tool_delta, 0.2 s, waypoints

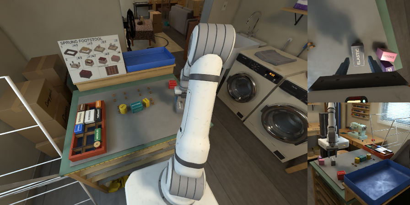R 190 616 581, 0 100 1, 100 0 -4, 57. Base. Camera 715, 0 73 68, 100 0 0

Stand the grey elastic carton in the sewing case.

R500499517 B500500500
